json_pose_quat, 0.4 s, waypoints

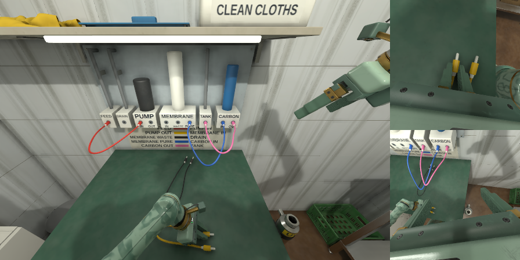R 426 -306 486, 52 20 -83, 34 -94 -1, 110. L 330 -34 16, -5 -60 -80, -100 8 0, 13. Base. Head 0 33. Camera 128 0 620, 84 0 -55, 0 -100 0
{"right": {"position": [0.426, -0.306, 0.486], "rotation": [0.055, -0.943, -0.163, -0.284], "gripper": 0.110}, "left": {"position": [0.330, -0.034, 0.016], "rotation": [0.232, 0.644, -0.696, 0.215], "gripper": 0.013}, "base": [0.000, 0.000, 0.000], "head": [0.000, 0.577]}

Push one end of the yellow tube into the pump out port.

{"right": {"position": [0.426, -0.307, 0.486]}, "left": {"position": [0.336, -0.019, 0.167], "rotation": [0.189, 0.759, -0.572, 0.247], "gripper": 0.000}}
